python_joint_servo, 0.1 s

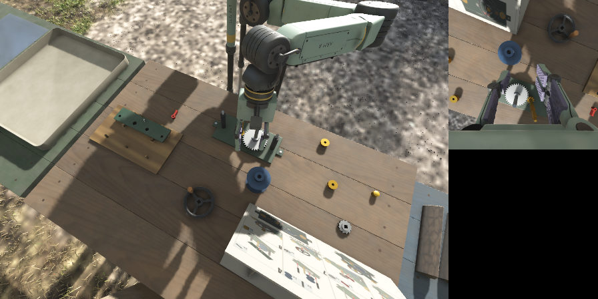R joints -69 102 71 111 87 91 -54, 727 96 980, 32 5 -95, 16 -99 1, 50. Torso joints 618. Base. Camera 989 116 1496, -39 -14 -91, -29 96 -2
arm.servo_j([-1.203, 1.787, 1.248, 1.939, 1.511, 1.588, -0.943])
arm.gripper.move(0.050)
torso.move(0.618)
base.move(0.000, 0.000, 0.000)

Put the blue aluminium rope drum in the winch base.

arm.servo_j([-1.184, 1.755, 1.324, 1.831, 1.580, 1.549, -0.900])
